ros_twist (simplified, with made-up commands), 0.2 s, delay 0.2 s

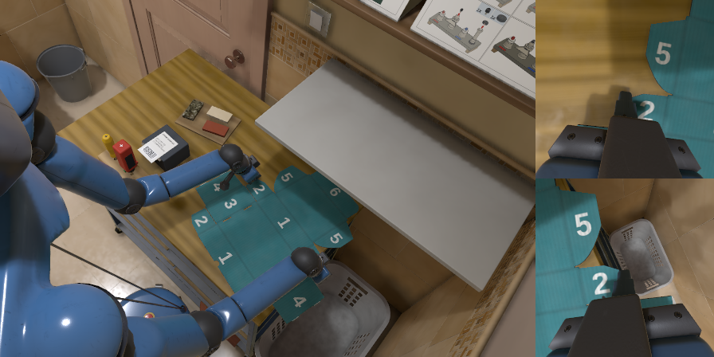R 641 -143 14, 44 2 -90, 7 -100 1, 0. L 621 248 17, 44 5 -90, 9 -100 -1, 0. Base. Camera 212 -401 1241, 31 43 -85, 87 -49 7

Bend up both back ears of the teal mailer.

right_twist: {linear: {x: 0.000, y: 0.002, z: 0.036}, angular: {x: 0.00, y: 0.00, z: 0.00}}
right_gripper: {position: 0.001}
left_twist: {linear: {x: -0.002, y: -0.005, z: 0.033}, angular: {x: 0.00, y: 0.00, z: 0.00}}
left_gripper: {position: 0.001}
cmd_vel: {linear: {x: 0.000, y: 0.000}, angular: {z: 0.00}}
